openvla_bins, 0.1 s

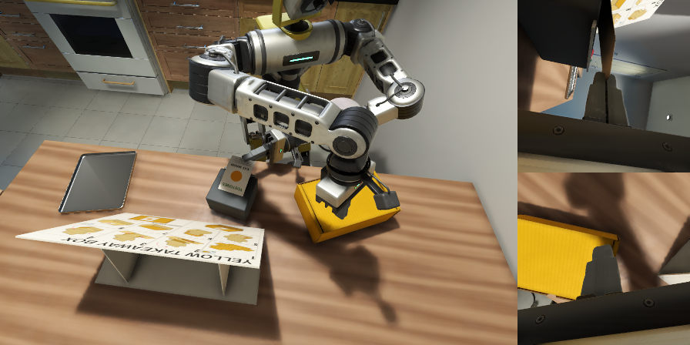R 176 84 492, 18 69 71, -75 56 -35, 0. L -37 -41 694, -87 41 -27, 1 -54 -84, 0. Base. Camera 660, 1 -53 -85

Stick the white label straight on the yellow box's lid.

128 128 128 128 128 128 0 132 123 122 128 128 128 0 128 128 128
